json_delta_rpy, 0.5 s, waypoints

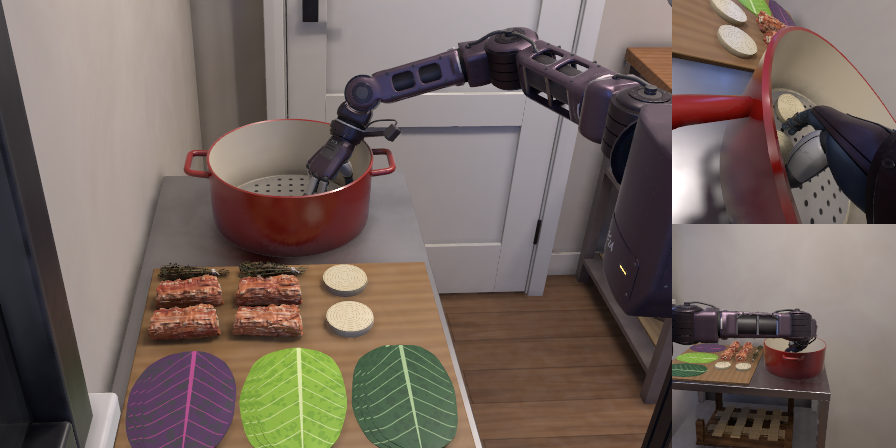R 501 -388 35, -6 -6 -100, 69 72 -9, 78, tips 12 -6 104, 20 85 105, 5 85 105, -8 34 55, -18 33 49. Base. Camera 449 800 763, 3 -84 -55, -100 -5 2

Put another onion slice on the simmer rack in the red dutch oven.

{"arm": {"position": {"x": -4.0, "y": 28.3, "z": 105.4}, "rotation": {"roll": 0.7, "pitch": -1.0, "yaw": -6.9}, "grip": 0.99, "thumb": {"thumb_x": 0.0, "thumb_y": -2.0, "thumb_z": -0.5}, "index": {"index_x": 0.0, "index_y": 2.0, "index_z": -0.5}, "middle": {"middle_x": 0.0, "middle_y": 2.4, "middle_z": 0.0}, "ring": {"ring_x": 0.0, "ring_y": -1.0, "ring_z": 0.9}, "little": {"little_x": 0.0, "little_y": -1.0, "little_z": 1.0}}, "base": {"forward": -0.1, "left": 0.0, "turn_left": 0.0}}
